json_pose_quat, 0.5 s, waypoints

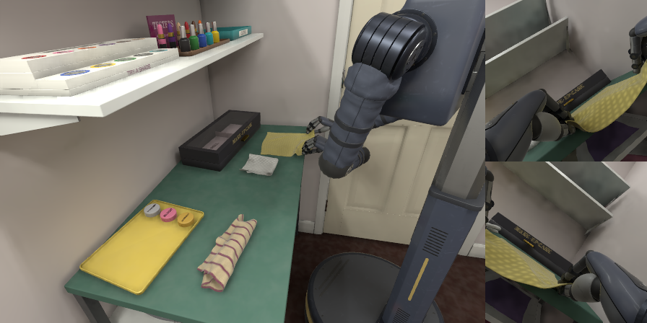R 518 -251 478, 67 48 -57, 46 33 82, 0, tips 14 40 126, 21 52 126, 3 50 126, -12 49 122, -28 51 109. L 417 -74 479, 77 16 -62, -61 -13 -78, 0, tips 15 -38 126, 22 -53 126, 3 -51 127, -13 -48 122, -28 -50 110. Base. Camera -128 812 1021, 64 -59 -50, -70 -71 -6
{"right": {"position": [0.518, -0.251, 0.478], "rotation": [0.212, 0.403, 0.788, 0.415], "gripper": 0.000, "thumb": [0.014, 0.040, 0.126], "index": [0.021, 0.052, 0.126], "middle": [0.003, 0.050, 0.126], "ring": [-0.012, 0.049, 0.122], "little": [-0.028, 0.051, 0.109]}, "left": {"position": [0.417, -0.074, 0.479], "rotation": [0.338, -0.700, 0.566, -0.274], "gripper": 0.000, "thumb": [0.015, -0.038, 0.126], "index": [0.022, -0.053, 0.126], "middle": [0.003, -0.051, 0.127], "ring": [-0.013, -0.048, 0.122], "little": [-0.028, -0.050, 0.110]}, "base": [0.000, 0.000, 0.000]}

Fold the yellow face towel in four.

{"right": {"position": [0.518, -0.250, 0.479], "rotation": [0.206, 0.406, 0.793, 0.405], "thumb": [0.018, 0.072, 0.113], "index": [0.019, 0.034, 0.118], "middle": [0.004, 0.041, 0.121], "ring": [-0.012, 0.047, 0.122], "little": [-0.028, 0.049, 0.109]}, "left": {"position": [0.416, -0.074, 0.479], "thumb": [0.018, -0.071, 0.112], "index": [0.019, -0.034, 0.119], "middle": [0.005, -0.043, 0.122], "ring": [-0.013, -0.047, 0.122], "little": [-0.028, -0.049, 0.110]}}
